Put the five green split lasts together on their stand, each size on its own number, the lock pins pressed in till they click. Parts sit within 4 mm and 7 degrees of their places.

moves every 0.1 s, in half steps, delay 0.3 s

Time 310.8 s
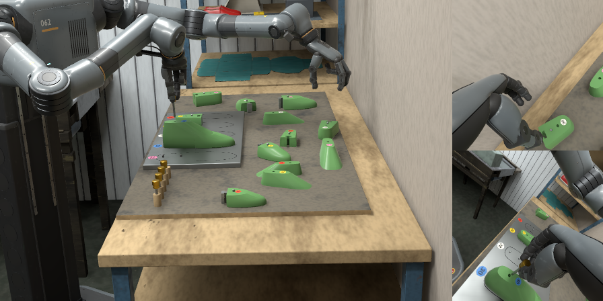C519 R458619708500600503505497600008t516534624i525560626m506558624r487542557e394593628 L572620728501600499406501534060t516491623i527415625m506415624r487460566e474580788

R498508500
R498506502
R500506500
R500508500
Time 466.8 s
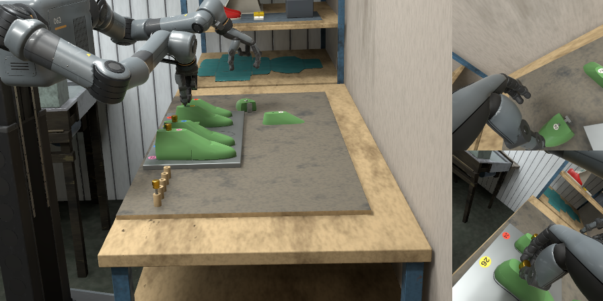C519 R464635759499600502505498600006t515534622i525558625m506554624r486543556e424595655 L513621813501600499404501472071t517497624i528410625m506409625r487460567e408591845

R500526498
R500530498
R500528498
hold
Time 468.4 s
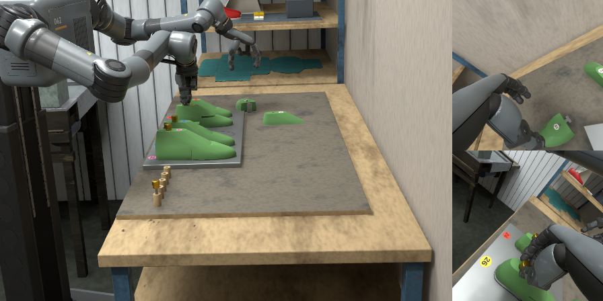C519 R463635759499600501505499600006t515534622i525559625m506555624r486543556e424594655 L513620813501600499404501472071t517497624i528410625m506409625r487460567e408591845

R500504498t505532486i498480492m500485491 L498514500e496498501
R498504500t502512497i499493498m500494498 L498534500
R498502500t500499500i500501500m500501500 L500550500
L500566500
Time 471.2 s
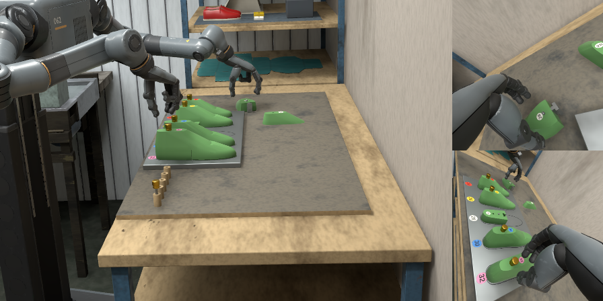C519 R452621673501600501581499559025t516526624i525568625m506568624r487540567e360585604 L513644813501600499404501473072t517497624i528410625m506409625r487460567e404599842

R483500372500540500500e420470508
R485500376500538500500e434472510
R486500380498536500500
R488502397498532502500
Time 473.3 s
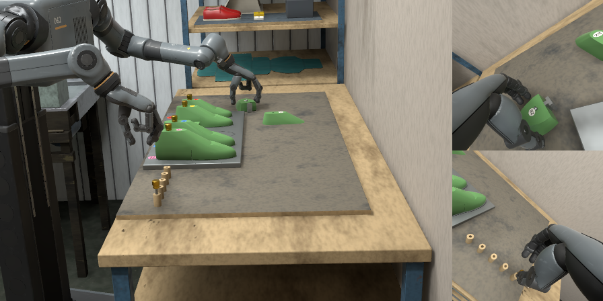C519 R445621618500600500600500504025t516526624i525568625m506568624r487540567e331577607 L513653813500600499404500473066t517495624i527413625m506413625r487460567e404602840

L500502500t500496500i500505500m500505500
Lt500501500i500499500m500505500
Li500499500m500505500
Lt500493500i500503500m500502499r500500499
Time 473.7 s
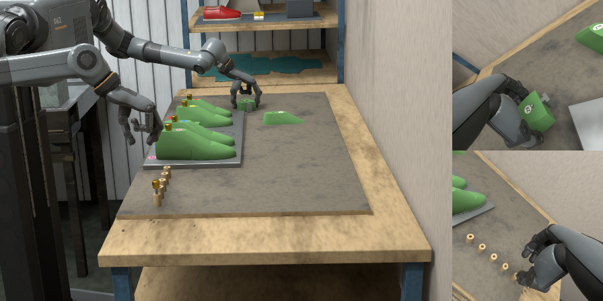C519 R445621618500600500600500504025t516526624i525568625m506568624r487540567e331578607 L513655813500600499404500473056t517491624i527418625m506419625r487460567e404602840

Lt500485499i499507499m500504498r500500497
Lt501478498i499510499m500507498
Lt501481498m500508498r500500497
Lt502480498i499511499m500510498r500500497
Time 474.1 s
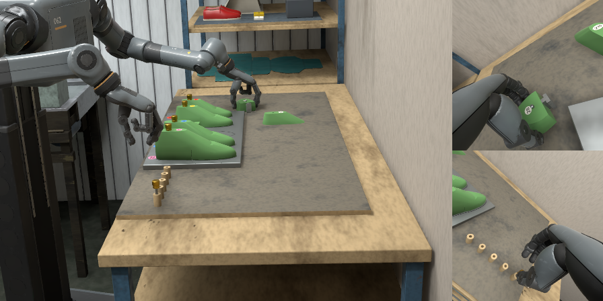C519 R445621618500600500600500504025t516526624i525568625m506568624r487540567e331578607 L513655813500600499404500473056t517492624i527419625m506422625r487460567e404602840

Lr500500497
L500498500r500500497
L500492500i499510499r500500497
L500480498
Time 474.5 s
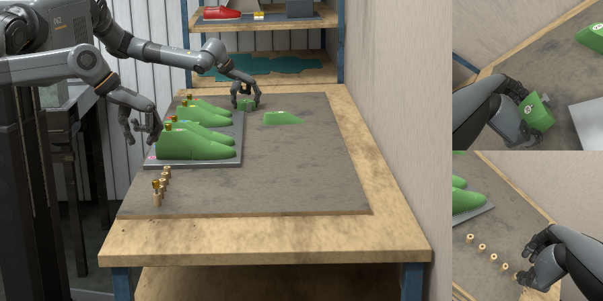C519 R445621618500600500600500504025t516526624i525568625m506568624r487540567e331578607 L513655813500600499404500473053t516489624i527420625m506421624r487460563e404602840

L496454489500506500500r500499498
L492430474500516500500
R498500500 L484420449500532500500
L473422425500550500500r500499499
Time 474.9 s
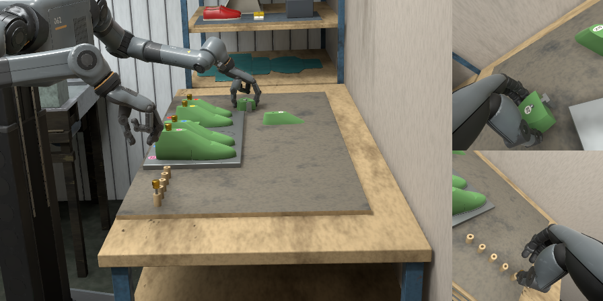C519 R445621618500600500600500504025t516526624i525568625m506568624r487540567e331578607 L513653813500600499404500473052t517490624i527420625m506422624r487459559e404601840

L466444404500564500500e503456521
L462472391500574500500e512460514
L459488382500580502500
L460496380498580502500
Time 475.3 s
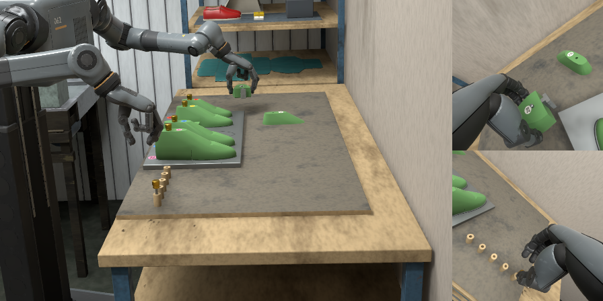C519 R445621618500600500600500504025t516526624i525568625m506568624r487540567e331578607 L509636800500600499400501501052t517490624i527420625m506422624r487458557e404592845

L458500380498580502500
L458500382498580500500
L459498382498578502500
L461498383498578502500
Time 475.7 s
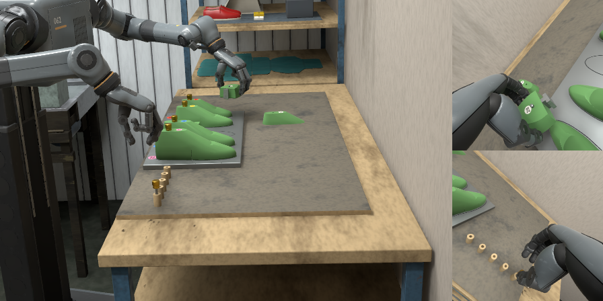C519 R445621619500600500600500504025t516526624i525568625m506568624r487540567e331577607 L501634779500600500413500549052t517490624i527420625m506422624r487458557e408587846

L461502385498578502500
L463506389498574502500
L470518408498562502500
L477528428498548502500
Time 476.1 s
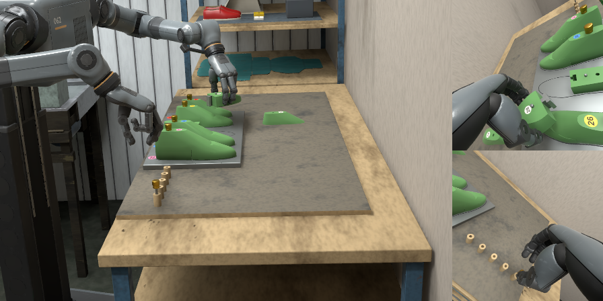C519 R445621619500600500600500504025t516526624i525568625m506568624r487540567e331578607 L492634754499600500454499589052t517490624i527420625m506422624r487458557e422586842

L484526457498528500500
R500500502 L491516480498514500500
hold
hold
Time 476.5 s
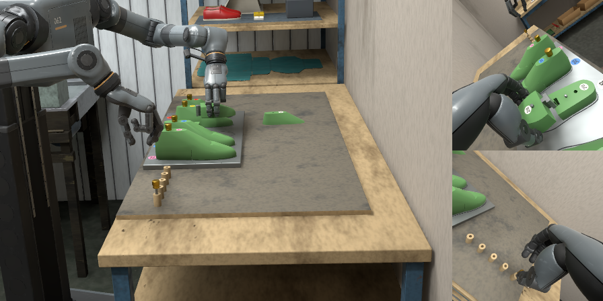C519 R445621618500600500600500504025t516526624i525568625m506568624r487540567e331578607 L485639733498600500502500600052t517490624i527420625m506422624r487458557e436594829

hold
hold
L500500498
hold
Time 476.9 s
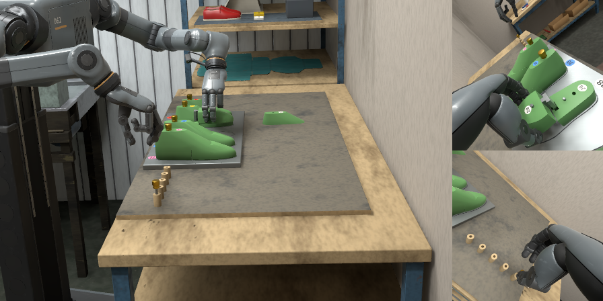C519 R445621619500600500600500504025t516526624i525568625m506568624r487540567e331578607 L484640731499600500505500600052t517490624i527420625m506422624r487458557e436595828

hold
L500502500
L500506500
L500510498500502498500
L500510498
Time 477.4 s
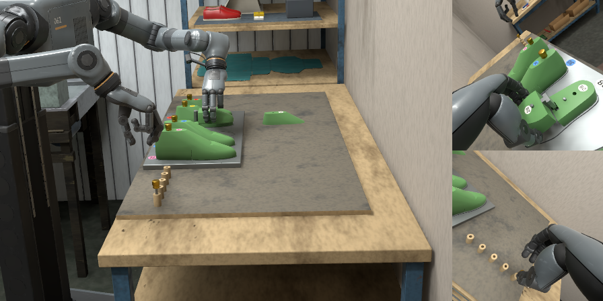C519 R445621619500600500600500504025t516526624i525568625m506568624r487540567e331578607 L484640731499600500505500600052t517490624i527420625m506422624r487458557e437595828

L500508498
L498506500
L498502502t503480498r500499499
L498502502
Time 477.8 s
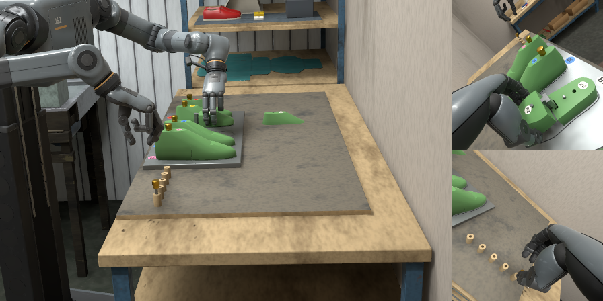C519 R445621619500600500600500504025t516526624i525568625m506568624r487540567e331578607 L484643731499600500506500600052t517490624i527420625m506422624r487458557e436596827

hold
L498504500
L500506500
L500512500
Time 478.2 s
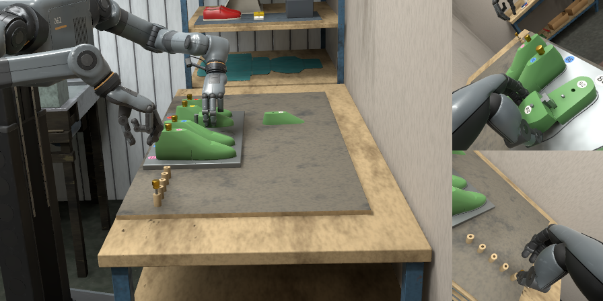C519 R445621619500600500600500504025t516526624i525568625m506568624r487540567e331578607 L484643731499600500506500600052t517490624i527420625m506422624r486457556e436596828

L500520500
L500526500
L500526500
L500522500
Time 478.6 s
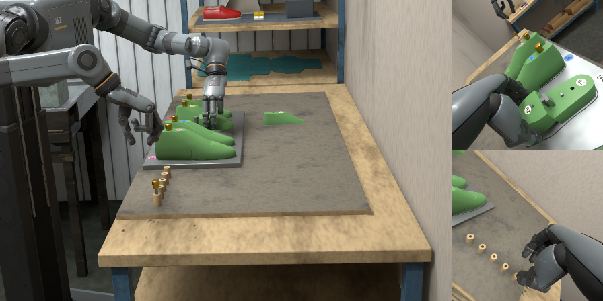C519 R445621619500600500600500504025t516526624i525568625m506568624r487540567e331578607 L484646731499600500506500600052t517490624i527420625m506422624r486457556e436597827

L500514500
L500508500
hold
hold
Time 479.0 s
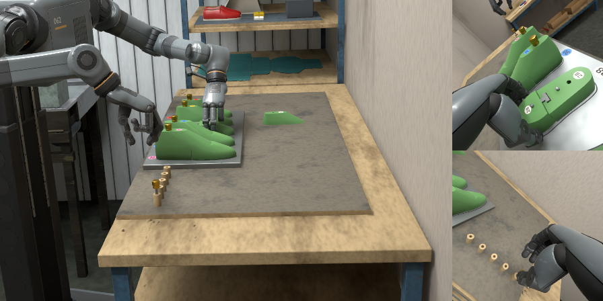C519 R445621619500600500600500504025t516526624i525568625m506568624r487540567e331578607 L484651731499600500506500600052t518490624i527420625m506422624r486457556e435599826

Lt501490500i500505500m500504500
L500500500t501500500i500501500m500501500
Lt500501500i500499500m500499500
L500498502t500501500i500498500m500498500
L500492502t500501500i500498500m500498500
L502482502
L513460506t500499500
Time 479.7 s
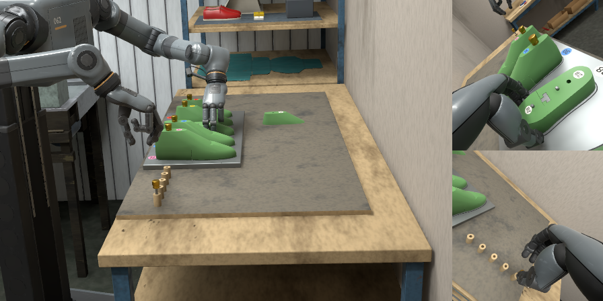C519 R445621619500600500600500504025t516526624i525568625m506568624r487540567e331578607 L484651731500600500506500600056t518492624i527419625m506421624r486457556e435599827

L526442516502498500500t500498500i500499500m500497500r500502504
L552444532502496500500r500503506
L578458548500496500500t499498500r500502507
R500500500 L596478561498494500500r500501506
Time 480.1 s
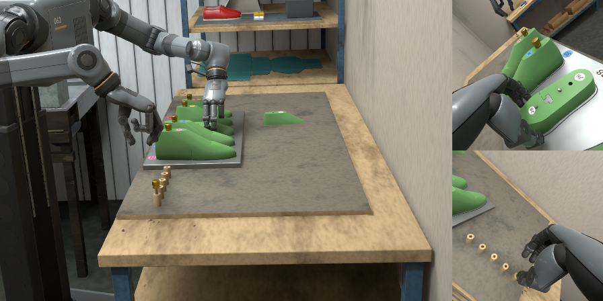C519 R445621619500600500600500504025t516526624i525568625m506568624r487540567e331578607 L486645732500600500506500600057t518492624i527417625m506419624r486457556e437596827

L607494569500494500500r500500504
L610500574500494500500r500500503
L612500572500492500500
L609502569500492500500
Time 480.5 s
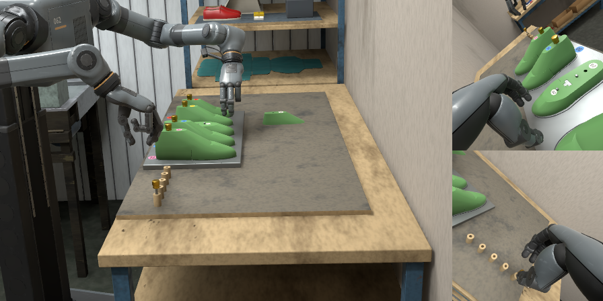C519 R445621618500600500600500504025t516526624i525568625m506568624r487540567e331578607 L500637741500600500502500600057t517490624i527417625m506417624r487460564e440592827

L605506569500494498500
L592520561500494498500
L574532548
L544530529502496498500
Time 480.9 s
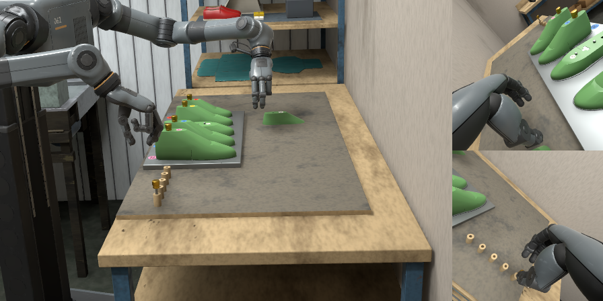C519 R445621618500600500600500504025t516526624i525568625m506568624r487540567e331578607 L527638758499600499497501600057t517490624i527417625m506417624r487460567e450590817

L520518513
L507510505
L502502502
hold
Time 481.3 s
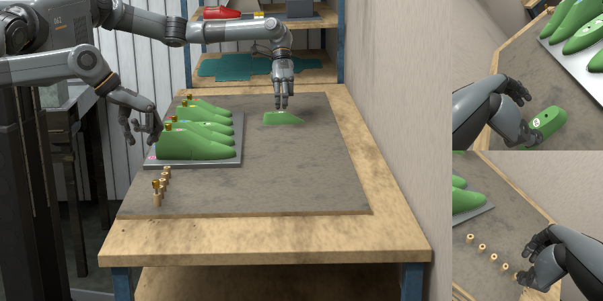C519 R446621618500600500600500504025t516526624i525568625m506568624r487540567e331578607 L540642766499600499494501600057t517490624i527417625m506417624r487460567e456589809

hold
L500510500
L498522500
L498532500498502500500
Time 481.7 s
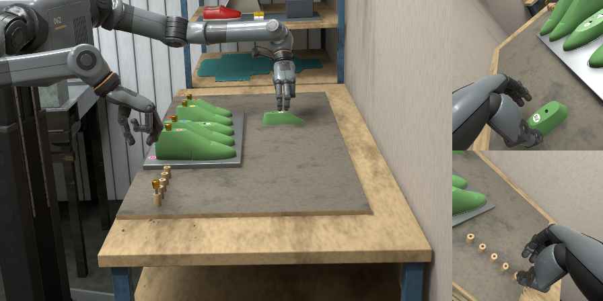C519 R445621618500600500600500504025t516526624i525568625m506568624r487540567e331578607 L541644767500600500494500600057t517490624i527417625m506417624r487460567e456589808

L498536500t500498500i500503500m500503500
L500536500t500496500i500505500m500505500
L500530500t500496500m500505500
L500520500t500496500i500505500m500505500
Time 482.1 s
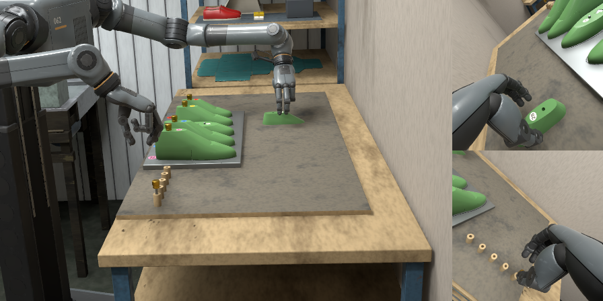C519 R445621618500600500600500504025t516526624i525568625m506568624r487540567e331578607 L540649767500600499495501600057t517490624i527417625m506417624r487460567e456591806

L500512502t500496500i500505500m500505500
L500506500t500496500i500505500m500505500
Lt500496500i500505500m500505500
Lt500496500i499505500m500499500
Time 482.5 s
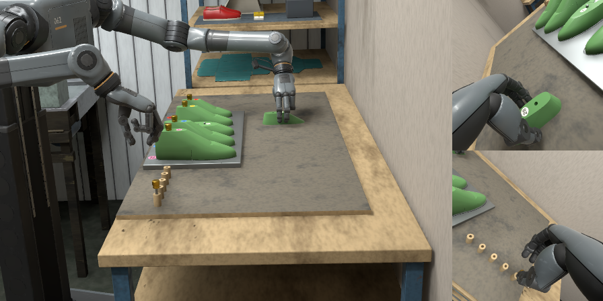C519 R445621618500600500600500504025t516526624i525568625m506568624r487540567e331578607 L541654767500600499495501600046t517486624i526423625m506423624r487460567e456592804

Lt500500499i499505500
Lt500499500i500501500m500501500
Lt501492499i500504499m500505499r500500499
Lt501484497i500506498m500508498r500500497
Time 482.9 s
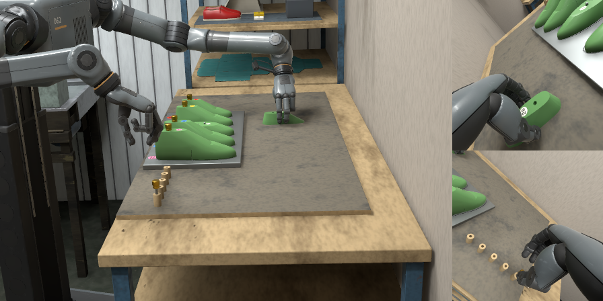C519 R445621618500600500600500504025t516526624i525568625m506568624r487540567e331578607 L541655767500600499495501600039t517483624i526428625m506426625r487460567e456592803

Lt502480496i499509498m500509498
Lr500500497
Lt501481496i499510498m500509498r500500497
L498498500r500500497
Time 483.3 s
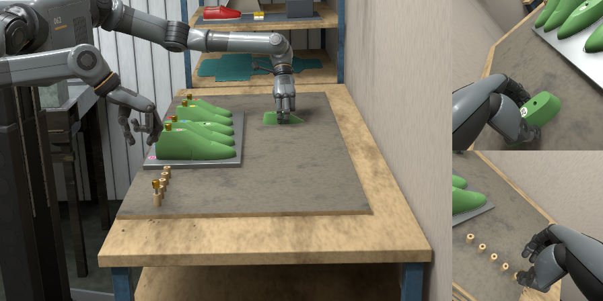C519 R445621618500600500600500504025t516526624i525568625m506568624r487540567e331578607 L541655767500600499495501600037t517482624i526429625m506428624r487460565e456592803

L494494497r500500497
L489482494
L470458485t502481496m500509497r500499497
L445436475500502500500
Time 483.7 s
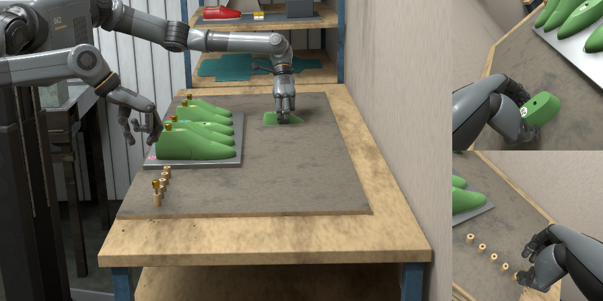C519 R445621618500600500600500504025t516526624i525568625m506568624r487540567e331578607 L540655767500600499495501600035t516481623i526430625m506428625r487460561e456592804

R498498502 L418426465500504500500e451490581
L402426454500506500500t503481496r500499499
L391446447500506502500
L389470444500506502500
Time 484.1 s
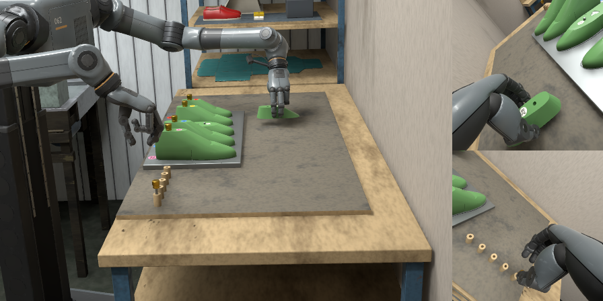C519 R446621618500600500600500504025t516526624i525568625m506568624r487540567e331578607 L534647764500600499495501600035t516481623i526430625m506428625r487459558e451593813

R500500498 L389488444500506502500
L389496444498506502500
L389500444498506502500
L389500446500506502500
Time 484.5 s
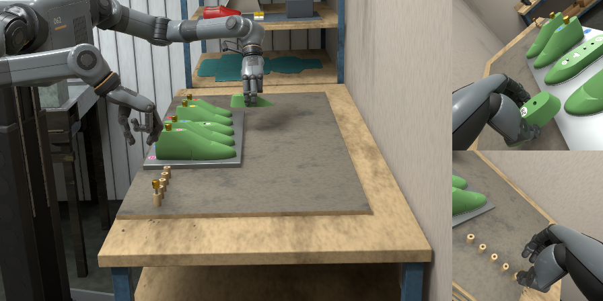C519 R445621619500600500600500504025t516526624i525568625m506568624r487540567e331578607 L512636754501600500499500600035t517481623i526430625m506428624r487458557e440590827

L393500449500506502500
L400502452
L417508459500504500500
L438514470500504500500
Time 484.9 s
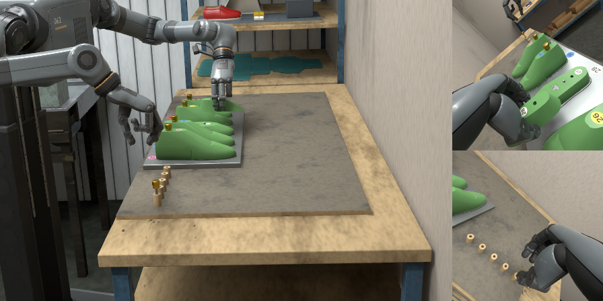C519 R445621618500600500600500504025t516526624i525568625m506568624r487540567e331578607 L485635741500600499504501600035t517481623i526430625m506428624r487458557e431591834

L464514482
L483510491
hold
hold
